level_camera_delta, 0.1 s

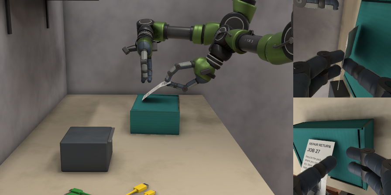R -2 223 1268, 4 87 -50, 11 49 86, 13, tips 0 -16 145, 12 14 147, -12 15 147. L 80 219 1176, -95 33 -2, 32 94 5, 0, tips 0 8 145, 12 -5 146, -12 -8 146. Base. Camera 363, 0 23 97, 100 0 0

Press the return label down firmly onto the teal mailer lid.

R498506453499500500501t500500501i500500500m500500500 L505522500500500484500t500497499i500503499m500502499 B500500500
